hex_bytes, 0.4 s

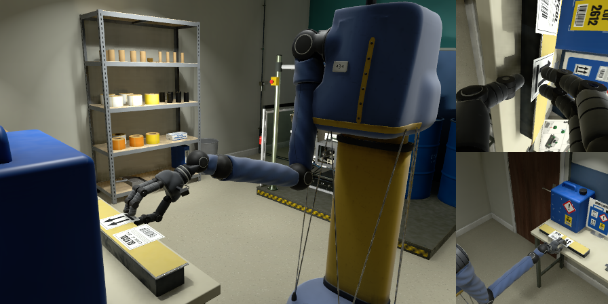R -270 431 917, -65 47 -60, -34 -89 -31, 24, tips 0 -24 177, 15 23 178, -15 22 178. Base. Camera 482, 0 25 97, 100 -1 0

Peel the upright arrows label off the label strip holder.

7F983986B800800800D6D800800800800800800800800800800800800
